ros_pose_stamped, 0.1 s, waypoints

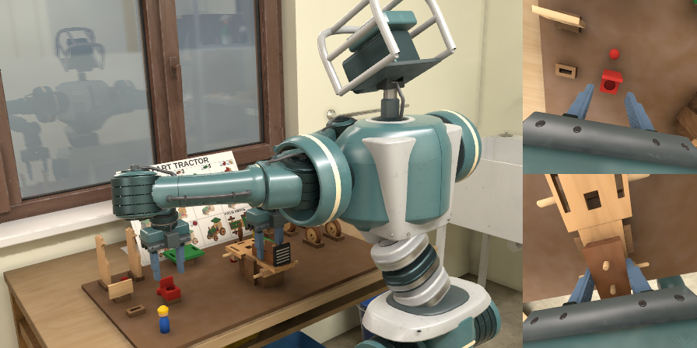R 326 114 103, 0 0 -100, 1 -100 0, 49. L 407 364 93, 0 0 -100, 1 -100 0, 53. Base. Camera -710 852 640, 79 -55 -25, -58 -81 -4
right_pose: {position: {x: 0.3259, y: 0.1135, z: 0.1031}, orientation: {x: 1.000, y: 0.003, z: 0.001, w: 0.000}}
right_gripper: {position: 0.0490}
left_pose: {position: {x: 0.4068, y: 0.3640, z: 0.0932}, orientation: {x: 1.000, y: 0.003, z: 0.002, w: 0.001}}
left_gripper: {position: 0.0530}
base: {forward: 0.0000, left: 0.0000, turn_left: 0.000}

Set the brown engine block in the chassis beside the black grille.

right_pose: {position: {x: 0.3258, y: 0.1135, z: 0.1021}, orientation: {x: 1.000, y: -0.002, z: 0.000, w: -0.002}}
right_gripper: {position: 0.0620}
left_pose: {position: {x: 0.4065, y: 0.3633, z: 0.0930}, orientation: {x: 1.000, y: 0.002, z: 0.005, w: 0.001}}
